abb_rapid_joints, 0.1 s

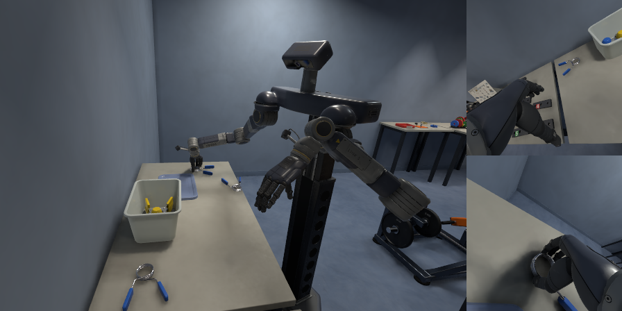R joints 90 54 -87 63 20 -83 103, 292 -664 16, 0 0 -100, -51 -86 0, 49, tips 16 15 124, 21 78 126, 4 80 125, -13 73 121, -28 74 109. L joints 81 74 -60 126 70 -94 34, 397 298 323, 0 0 -100, -100 -1 0, 96, tips 15 12 123, 21 -106 124, 4 -106 125, -13 -107 122, -28 -104 102. Torso joints 686. Base. Camera 824 777 685, -47 -81 -35, -87 48 6
T_ROB_R: MoveAbsJ [90.2,54.5,-87.4,63.1,19.6,-83.2,103.2], vmax, fine, tool0;
T_ROB_R: g_MoveTo 48.9;
T_ROB_R: Set_thumb [15.6,14.9,124.4];
T_ROB_R: Set_index [21.3,78.0,125.5];
T_ROB_R: Set_middle [3.7,79.6,125.4];
T_ROB_R: Set_ring [-12.7,73.1,121.4];
T_ROB_R: Set_little [-27.7,73.9,109.2];
T_ROB_L: MoveAbsJ [81.0,74.1,-59.7,125.9,70.3,-93.9,34.3], vmax, fine, tool0;
T_ROB_L: g_MoveTo 96.0;
T_ROB_L: Set_thumb [15.1,12.0,123.1];
T_ROB_L: Set_index [21.1,-105.7,124.2];
T_ROB_L: Set_middle [4.0,-106.2,125.3];
T_ROB_L: Set_ring [-12.5,-106.9,121.5];
T_ROB_L: Set_little [-28.1,-104.4,102.2];
Set_torso [686.3];
Set_base [0.0,0.0,0.0];

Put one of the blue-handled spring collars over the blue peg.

T_ROB_R: MoveAbsJ [90.3,54.6,-87.3,63.3,19.7,-83.3,103.1], vmax, fine, tool0;
T_ROB_R: g_MoveTo 34.0;
T_ROB_R: Set_thumb [18.4,51.7,114.3];
T_ROB_R: Set_index [20.3,56.6,121.3];
T_ROB_R: Set_middle [4.4,65.1,122.2];
T_ROB_R: Set_ring [-11.9,68.4,120.6];
T_ROB_R: Set_little [-27.6,73.1,109.2];
